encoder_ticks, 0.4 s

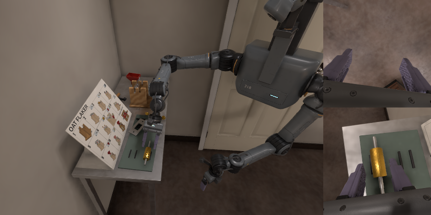R joints 77 58 -80 94 -52 -13 -100, 642 -301 918, 56 22 -80, 57 -81 17, 48. L joints 14 -9 -25 76 -23 -90 122, 461 -9 655, 2 -4 -100, -95 30 -3, 94. Torso joints 353. Base. Camera 1025 130 1623, -58 -52 -63, -67 74 0
2926,2707,1134,3112,1454,1896,908,48,2211,1950,1769,2910,1781,1022,3433,94,353,0,0,2048

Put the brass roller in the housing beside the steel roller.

2909,2679,1125,3069,1484,1893,884,48,2211,1950,1769,2910,1781,1022,3433,94,353,0,0,2048
